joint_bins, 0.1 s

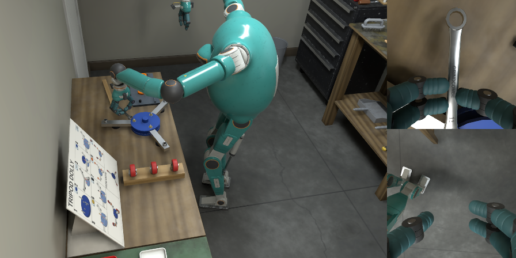R joints 70 96 -41 131 -69 96 -62, 307 -310 210, 0 0 -100, 47 -88 0, 40, tips 0 -29 145, 12 28 146, -12 28 146. L joints 70 65 -62 85 -92 85 -101, 507 325 39, -2 -4 -100, -70 -72 4, 6, tips 0 13 130, 12 -10 131, -12 -10 131. Torso joints 484. Base. Camera 46 1694 1187, 6 -75 -66, -99 -13 5

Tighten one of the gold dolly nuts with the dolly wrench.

128 128 128 128 128 128 128 80 128 128 128 128 128 128 128 128 128 127 129 129 128 130 128 126 0 128 127 127 128 128 128 128 128 128 128 128 128 128
